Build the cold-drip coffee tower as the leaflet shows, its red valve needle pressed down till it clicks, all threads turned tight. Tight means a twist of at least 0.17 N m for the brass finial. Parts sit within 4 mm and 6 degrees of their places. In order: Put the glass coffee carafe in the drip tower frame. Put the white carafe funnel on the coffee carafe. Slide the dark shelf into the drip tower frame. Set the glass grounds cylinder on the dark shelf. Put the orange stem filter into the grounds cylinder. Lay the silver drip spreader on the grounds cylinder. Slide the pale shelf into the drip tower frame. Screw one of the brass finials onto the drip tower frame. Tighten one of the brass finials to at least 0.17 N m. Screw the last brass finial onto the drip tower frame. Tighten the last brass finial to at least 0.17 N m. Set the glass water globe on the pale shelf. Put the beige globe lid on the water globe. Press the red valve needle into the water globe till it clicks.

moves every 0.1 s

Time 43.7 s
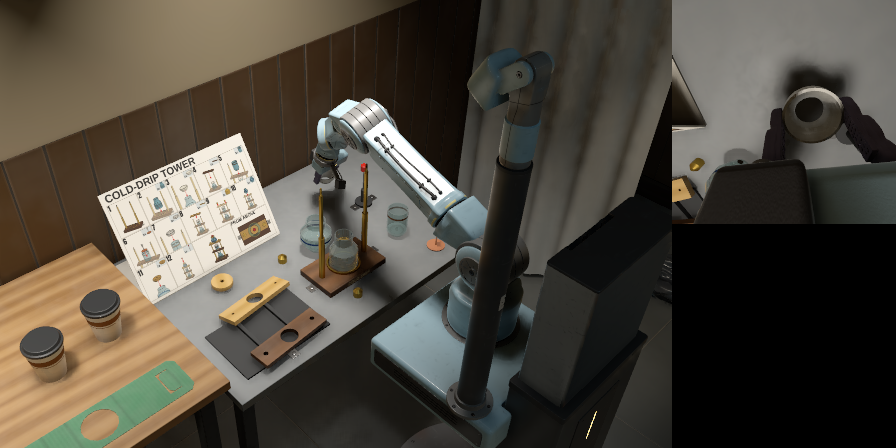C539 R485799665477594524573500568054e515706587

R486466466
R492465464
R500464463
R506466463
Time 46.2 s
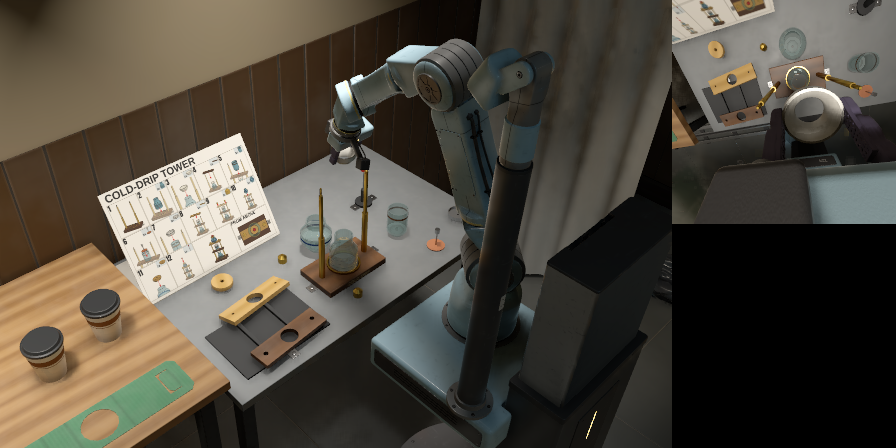C539 R499734592478594525575500566054e547642521

R500515500e500517500
R500520500e499519501
R500525500e497521502
R500524500e497521501
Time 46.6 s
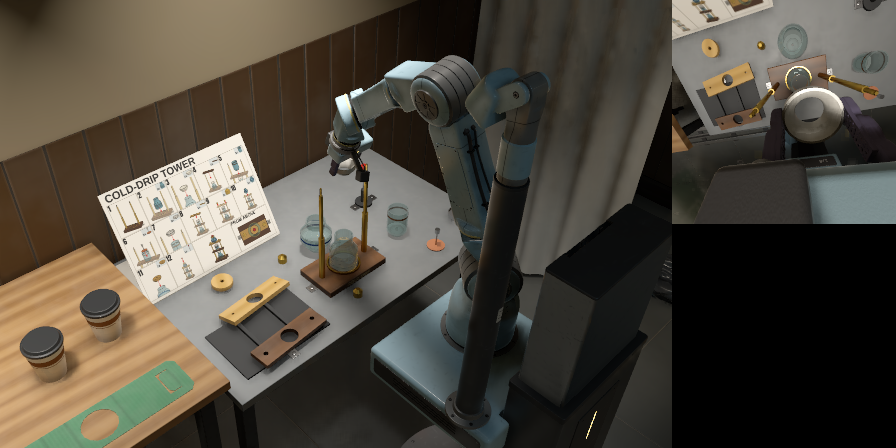C539 R499743592478594525575500566054e546650521

R500520500e499520500
R500519500e500520500
R500520500e500520501
R500519500e500519501
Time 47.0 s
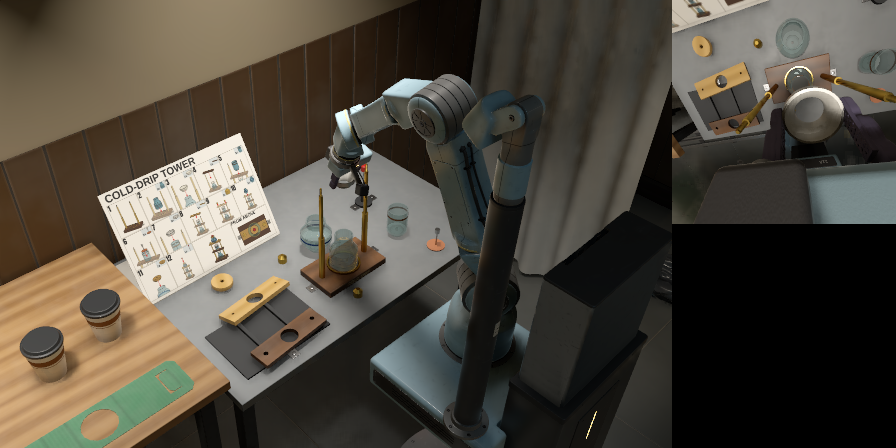C539 R499752592478594525575500566054e546659521

R500518500e500519500
R500519500e500520500
R500519500e500521500
R500520500e500521500
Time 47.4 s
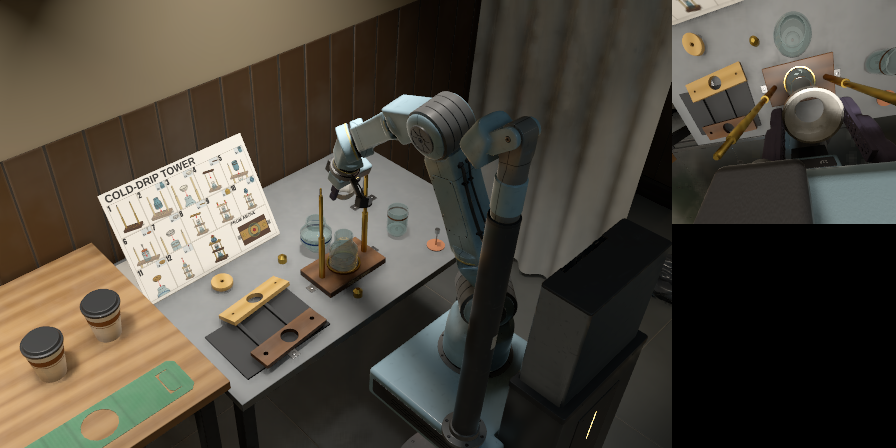C539 R499760592478594525575500566054e546667521

R500521500e500521501
R500521500e500521501
R500520500e500521500
R500519500e500520500
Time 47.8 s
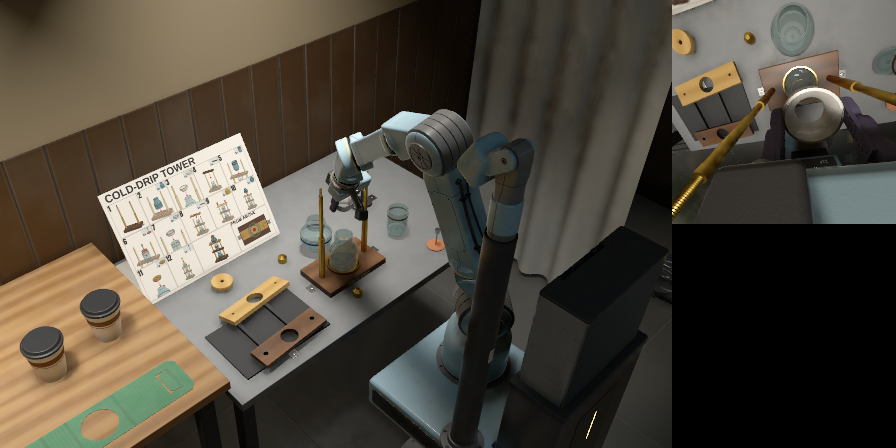C539 R499769592478594525575500566054e546676521

R500520500e500520500
R500519500e500520500
R500519500e500520500
R500519500e500520500
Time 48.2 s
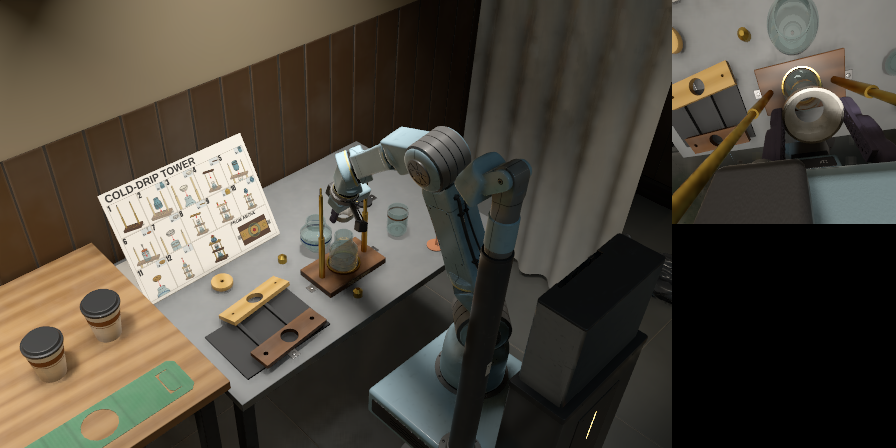C539 R499778592478594525575500566054e546685521

R500518500e501520500
R500513500e504519499
R501507500e503512499
Re500504500
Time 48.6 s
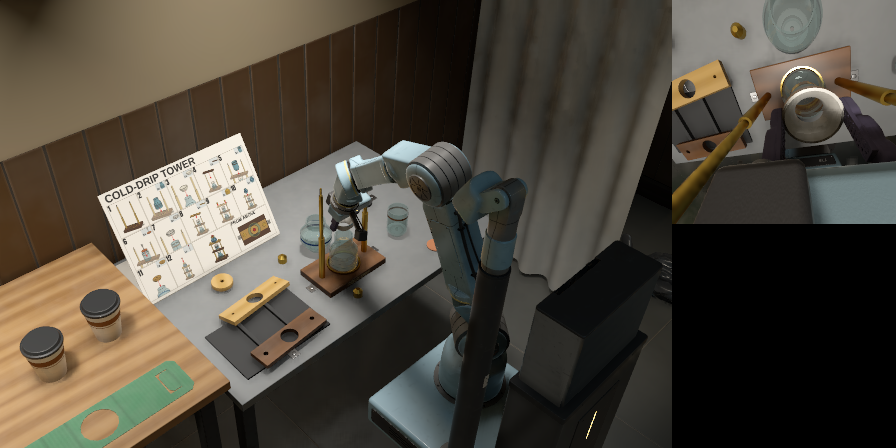C539 R499784592478594525575500566054e547693521

hold
hold
hold
hold
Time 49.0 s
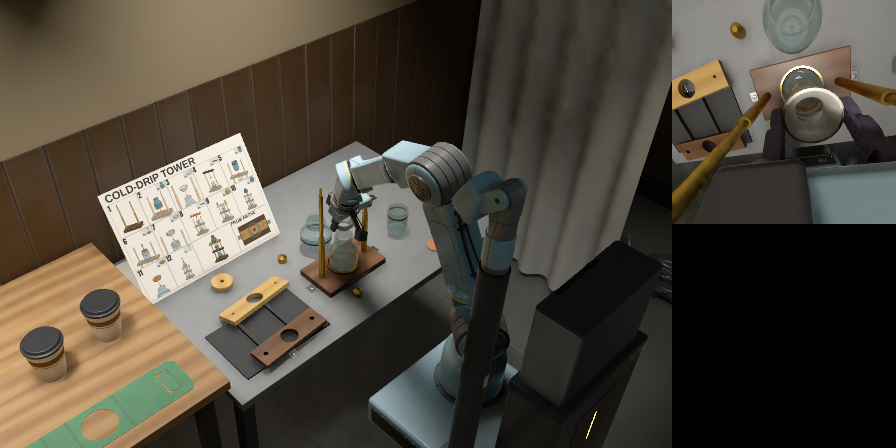C539 R499784592478594525575500566054e547692521

R500505500
R500510500
R500512500
R500511501
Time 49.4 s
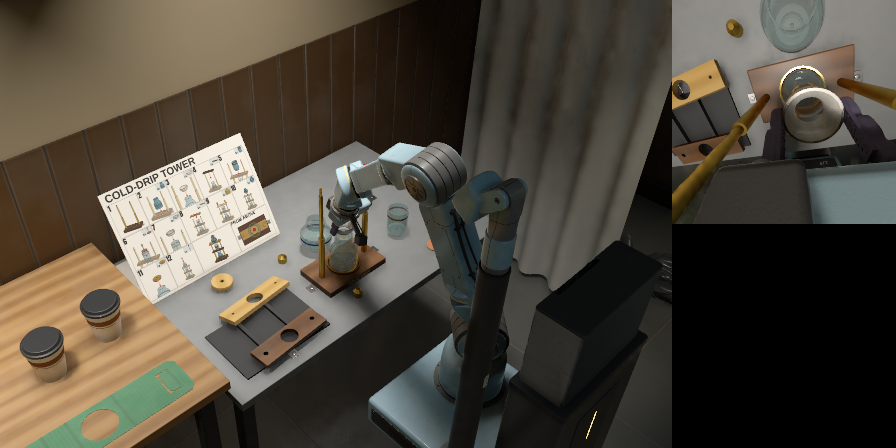C539 R499788592478594525575500566054e545693522

R500507500
hold
hold
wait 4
R500501500
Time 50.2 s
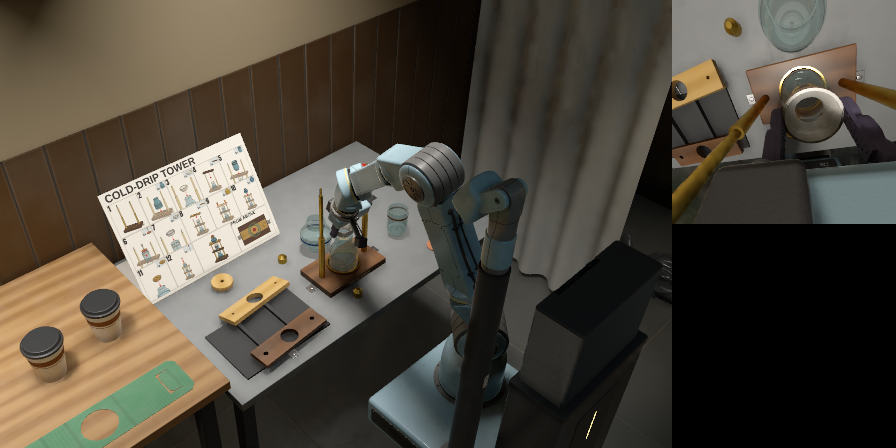C539 R499789592478594525575500566054e544693522

R500502501500500499500
R500504501
R500504500
R500505500
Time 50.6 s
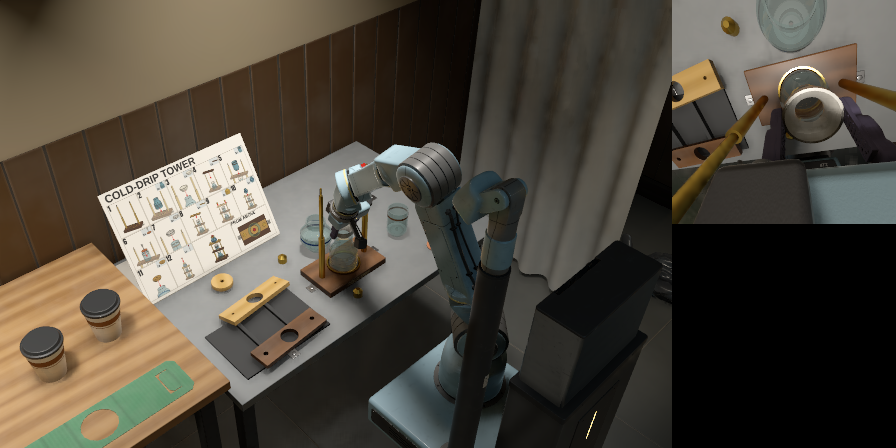C539 R499790592479594525575500566054e543694523

R500505500
R500505500
R500505500
R500505500
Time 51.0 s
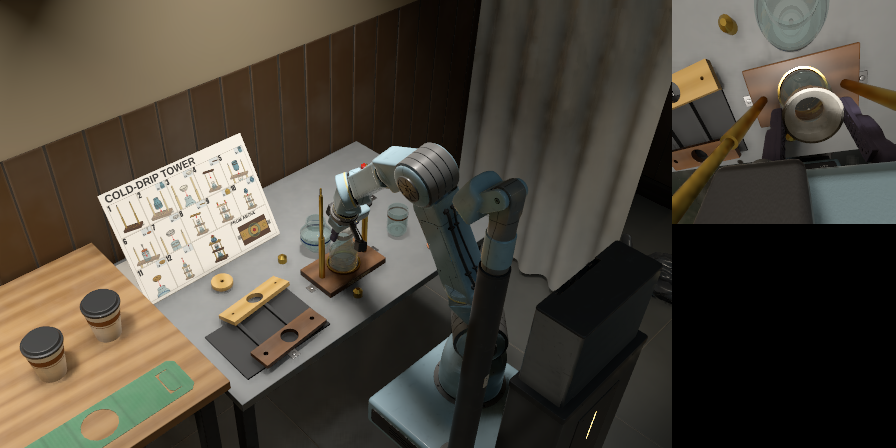C539 R499792592479594525575500566054e542694523

R500503500
R500502500
hold
hold
R500501500499500500516
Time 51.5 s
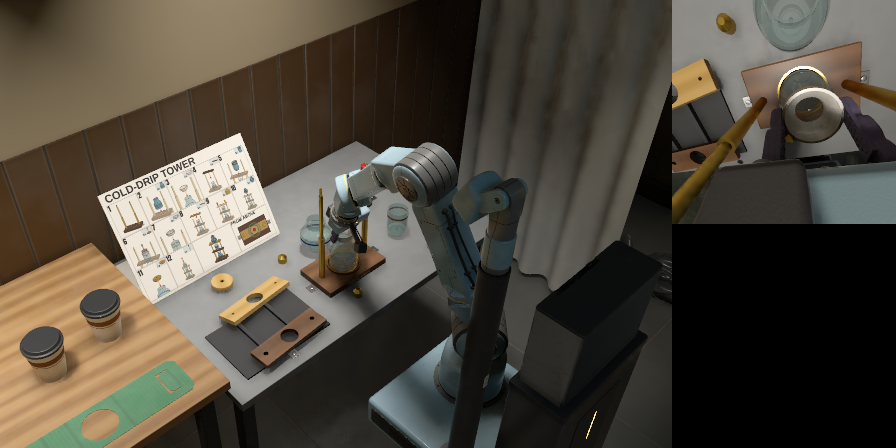C539 R499793592479594525575500566054e541695524

hold
R500500500500500500500
hold
hold
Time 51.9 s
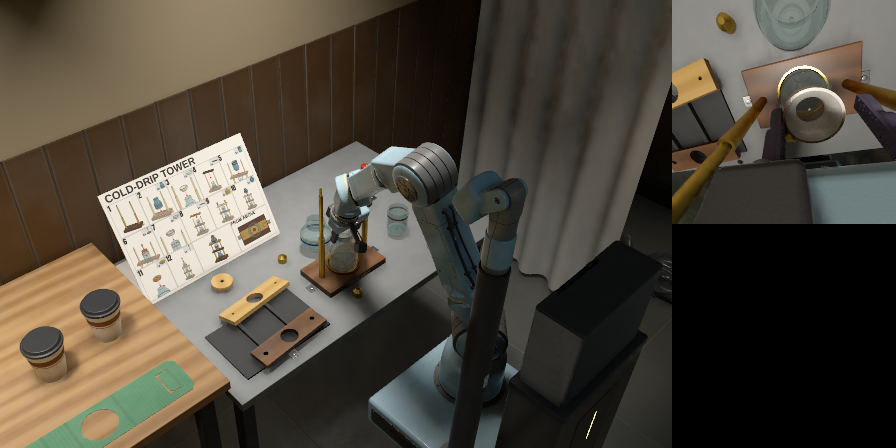C539 R499793592478595524575500566070e541695524

hold
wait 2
R500495497500500500497
R500488493
R506480488
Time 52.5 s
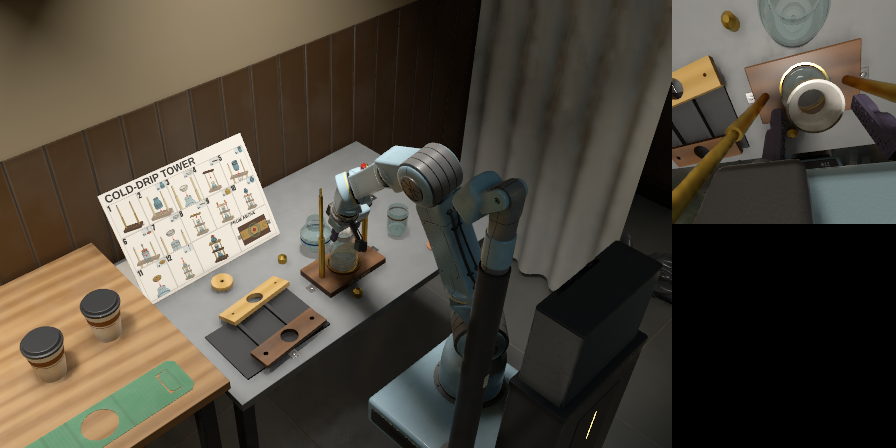C539 R499790590478595524575500566067e543694522

R513477482501499500500
R516480472501495498500
R511489465500489495500
R498502462501479492500
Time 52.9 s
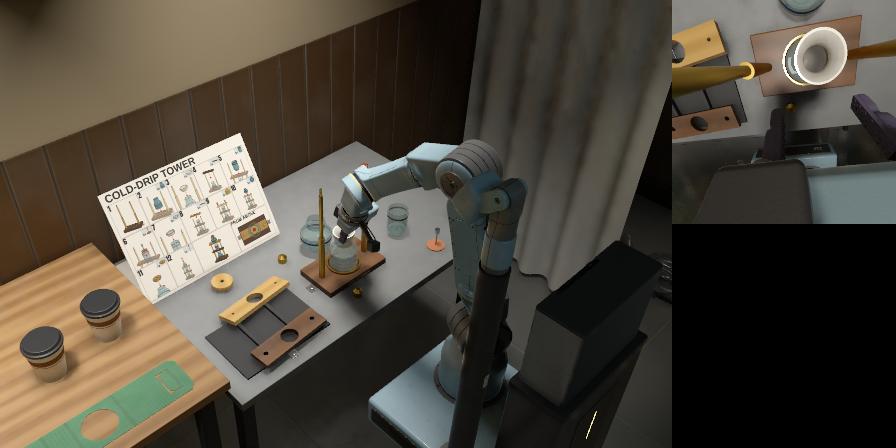C539 R504783577480595523566496575067e560689518

R486513460501471489500
R480519460500468489500
R480518461500468490500
R480518461500467490500
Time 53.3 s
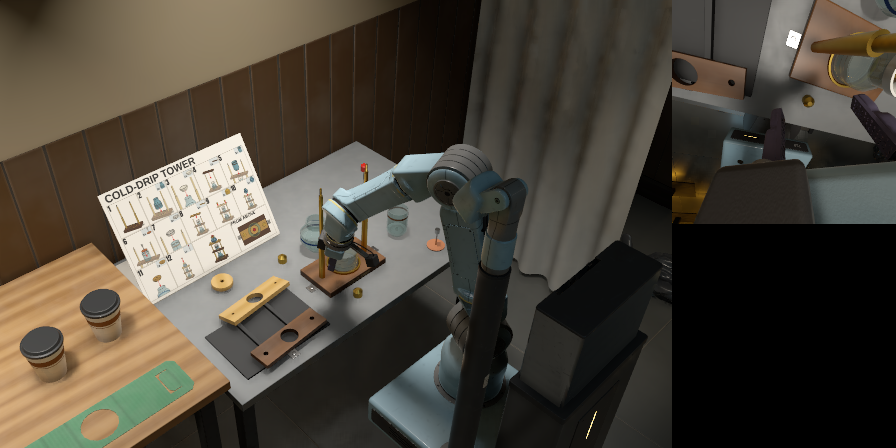C539 R496790560486598516522487597067e556690515

R479518461499467490500
R479518461498466491500e475507490
R480518460497466493500e476508490
R480518460497467494500
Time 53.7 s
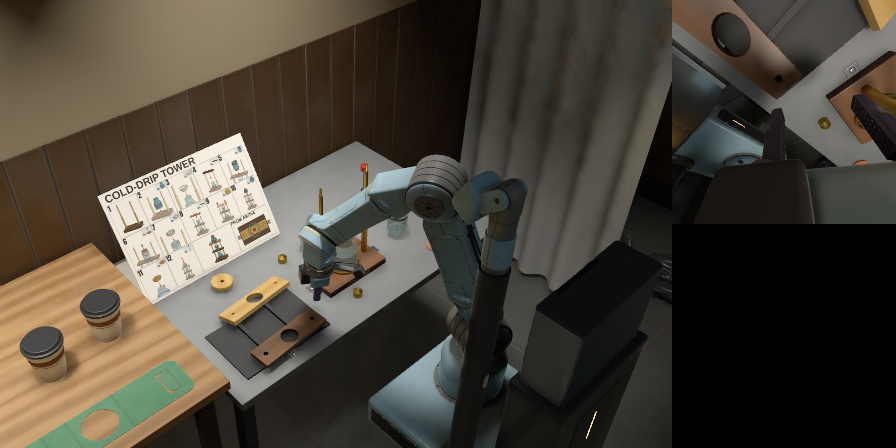C539 R488797545492599509477490597067e545693511

R480518461496467494500
R480517463496468494500
R482517465496470495500
R488516476497480497500
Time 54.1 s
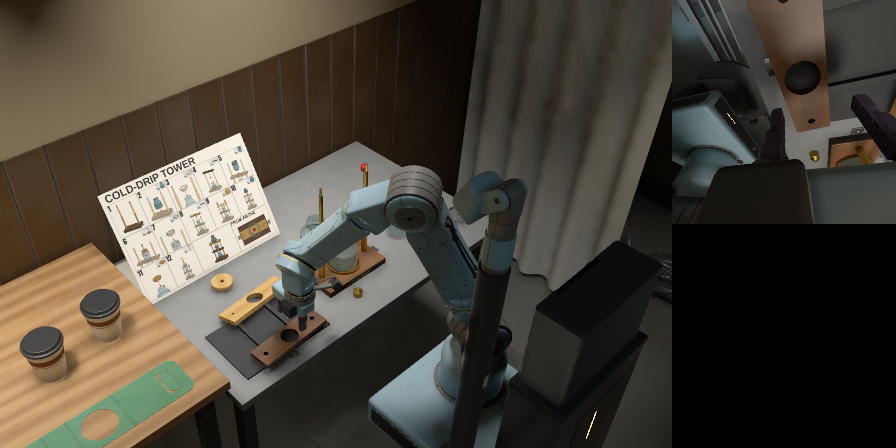C539 R479806527499600501430499572067e535697508

R495515489498491499500
R498509497499497500500
hold
hold
hold
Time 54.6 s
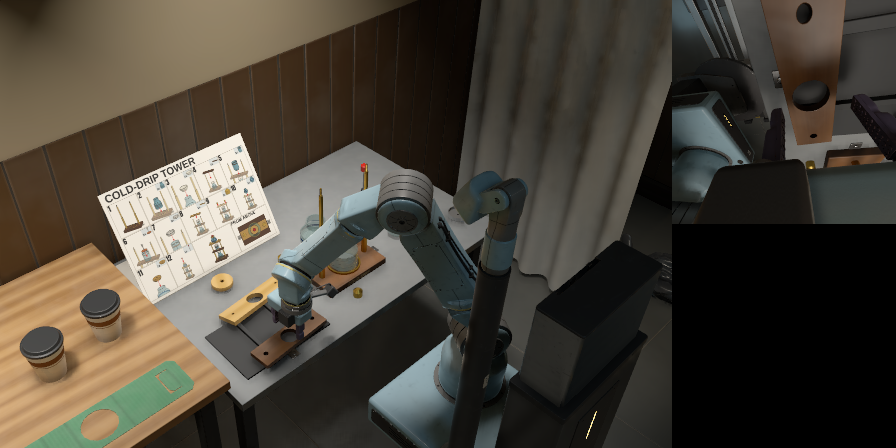C539 R478809525500600500427500568067e531699508

hold
R500505500
R500510499
R499515499
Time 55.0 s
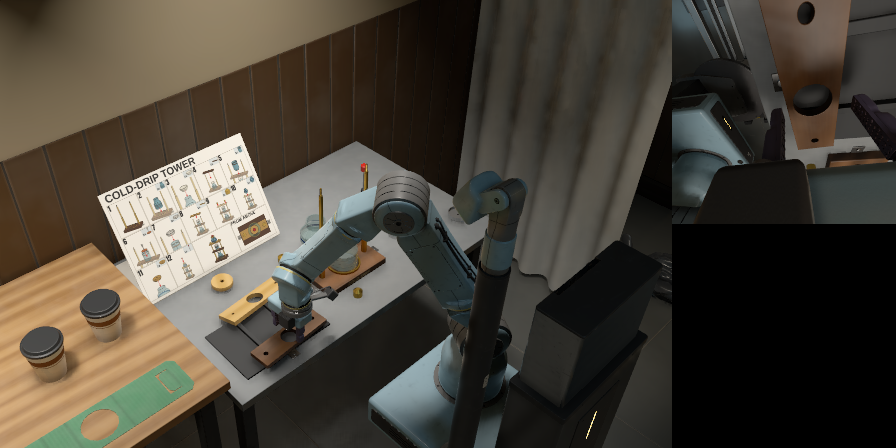C539 R478811525500600500427500568067e529700508

R499516500500500501500
R499513501
R499509502
R499505502
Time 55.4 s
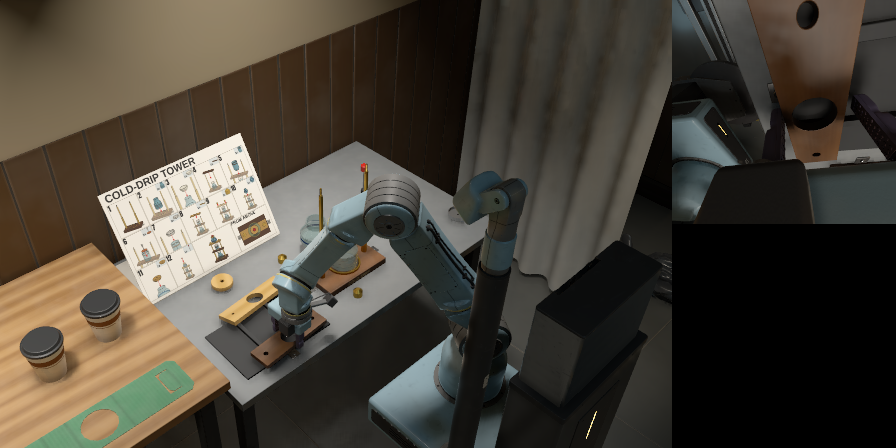C539 R477817526499600500427500568067e525702509

hold
hold
hold
R500500499500500500460
R500500499500500500460
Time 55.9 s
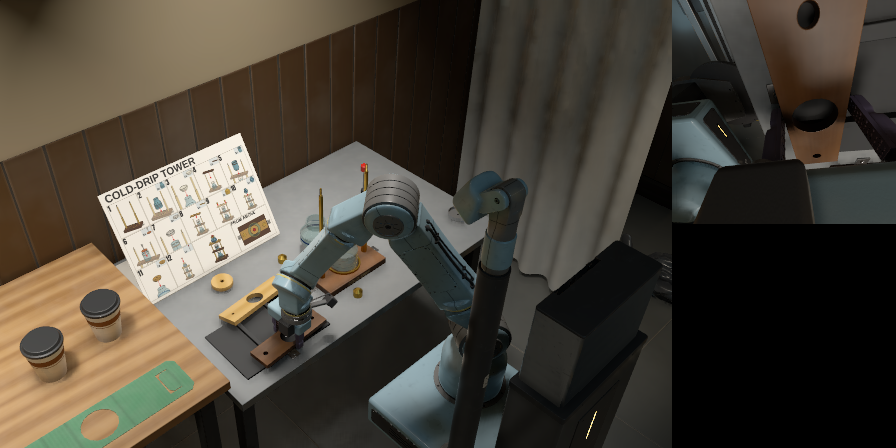C539 R477817526499600500427500568063e525702509

R500500500500500500460
R500500500500500500490
R500500500500500500490
R500500500500500500490
